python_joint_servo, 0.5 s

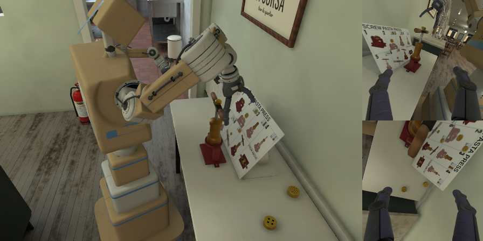R joints 154 39 -129 119 -76 21 149, 396 -343 383, 33 -15 -93, 94 18 30, 126, tips 0 -74 146, 0 74 146. L joints 47 57 -51 91 -51 49 146, 386 180 256, -2 -98 -18, -94 -4 33, 126, tips 0 75 146, 0 -74 147. Torso joints 498. Base. Camera -142 -889 886, 37 71 -60, 89 -46 0
right.servo_j([2.688, 0.688, -2.249, 2.073, -1.319, 0.374, 2.609])
right.gripper.move(0.126)
right.move_thumb(0.000, -0.074, 0.146)
right.move_index(0.000, 0.074, 0.146)
left.servo_j([0.824, 0.989, -0.888, 1.580, -0.890, 0.858, 2.547])
left.gripper.move(0.126)
left.move_thumb(0.000, 0.075, 0.146)
left.move_index(0.000, -0.074, 0.147)
torso.move(0.498)
base.move(0.000, 0.000, 0.000)

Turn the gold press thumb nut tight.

right.servo_j([2.814, 1.014, -2.345, 2.268, -1.435, 0.060, 2.604])
right.move_thumb(0.000, -0.075, 0.146)
right.move_index(0.000, 0.073, 0.146)
left.servo_j([0.825, 0.988, -0.889, 1.578, -0.890, 0.857, 2.547])
